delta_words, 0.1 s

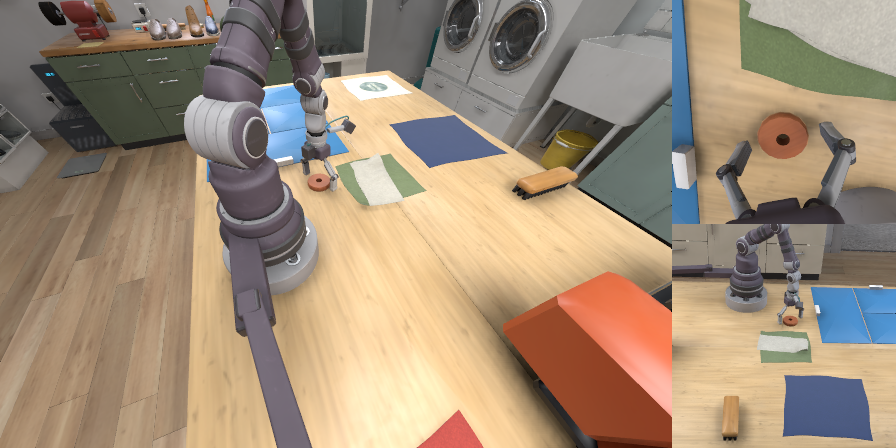R -41 367 452, 0 100 0, 75 0 -66, 82. Camera 382, 0 77 64, 100 0 0

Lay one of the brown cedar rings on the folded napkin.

R up 1 close 40
